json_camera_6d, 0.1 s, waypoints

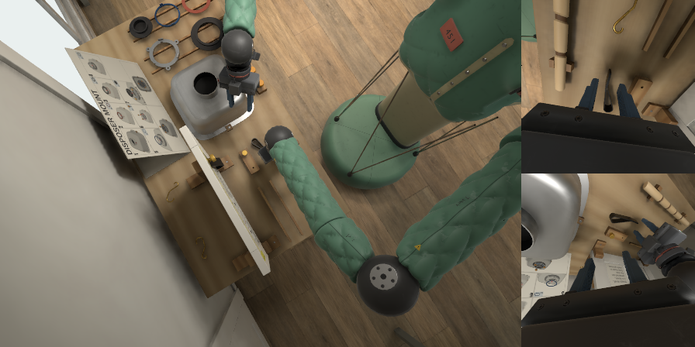R -63 -216 1086, -1 58 81, 95 27 -18, 50. L 45 -68 1222, -5 14 99, -82 55 -12, 35. Base. Camera 1261, -1 -16 -99
{"right": {"position": [-0.063, -0.216, 1.086], "rotation": [0.325, -0.767, 0.553, 0.946, 0.268, -0.183], "gripper": 0.050}, "left": {"position": [0.045, -0.068, 1.222], "rotation": [0.566, 0.819, -0.090, -0.823, 0.555, -0.122], "gripper": 0.035}, "base": [0.000, 0.000, 0.000]}

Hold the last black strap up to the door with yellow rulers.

{"right": {"position": [-0.063, -0.216, 1.086], "rotation": [0.323, -0.769, 0.552, 0.946, 0.270, -0.177], "gripper": 0.050}, "left": {"position": [0.042, -0.063, 1.252], "rotation": [0.566, 0.819, -0.094, -0.824, 0.555, -0.116], "gripper": 0.024}, "base": [0.000, 0.000, 0.001]}
